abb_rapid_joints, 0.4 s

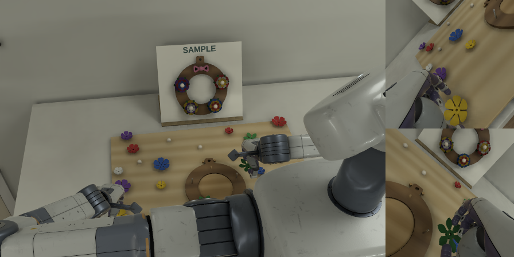R joints 60 23 -88 114 -156 91 -92, 469 -2 64, 0 0 -100, 100 2 0, 21, tips 16 21 106, 17 71 107, 6 44 70, -10 40 63, -21 39 57. L joints 26 95 -68 120 36 -19 46, 384 400 33, 0 0 -100, -96 28 0, 37, tips 15 -11 125, 15 -83 126, 6 -44 74, -10 -40 66, -22 -39 60. Torso joints 768. Base. Camera -257 317 1006, 69 -13 -71, -16 -99 3
T_ROB_R: MoveAbsJ [60.0,22.9,-88.3,113.9,-156.3,90.8,-92.0], vmax, fine, tool0;
T_ROB_R: g_MoveTo 21.2;
T_ROB_R: Set_thumb [16.4,21.4,106.5];
T_ROB_R: Set_index [16.9,71.4,107.0];
T_ROB_R: Set_middle [6.2,43.7,70.3];
T_ROB_R: Set_ring [-9.6,40.5,62.6];
T_ROB_R: Set_little [-21.3,39.3,56.6];
T_ROB_L: MoveAbsJ [25.6,95.0,-68.1,120.3,36.5,-18.5,45.8], vmax, fine, tool0;
T_ROB_L: g_MoveTo 37.4;
T_ROB_L: Set_thumb [15.3,-10.7,124.5];
T_ROB_L: Set_index [15.1,-82.5,125.7];
T_ROB_L: Set_middle [6.3,-43.7,74.5];
T_ROB_L: Set_ring [-9.8,-40.1,66.0];
T_ROB_L: Set_little [-21.6,-38.9,59.8];
Set_torso [768.3];
Set_base [0.0,0.0,0.0];

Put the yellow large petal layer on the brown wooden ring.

T_ROB_R: MoveAbsJ [62.3,17.4,-92.9,109.5,-155.8,90.3,-86.9], vmax, fine, tool0;
T_ROB_R: g_MoveTo 20.7;
T_ROB_R: Set_thumb [16.4,21.8,106.2];
T_ROB_R: Set_index [17.0,70.8,106.7];
T_ROB_R: Set_middle [6.1,43.7,70.7];
T_ROB_R: Set_ring [-9.7,40.6,62.5];
T_ROB_R: Set_little [-21.1,39.3,56.5];
T_ROB_L: MoveAbsJ [25.5,94.1,-68.9,119.5,34.2,-18.2,47.4], vmax, fine, tool0;
T_ROB_L: Set_thumb [15.2,-10.6,124.6];
T_ROB_L: Set_index [15.1,-82.7,125.7];
T_ROB_L: Set_middle [6.3,-43.7,74.6];
T_ROB_L: Set_ring [-9.9,-40.1,66.1];
T_ROB_L: Set_little [-21.2,-38.9,59.3];
Set_base [0.0,-0.2,0.0];
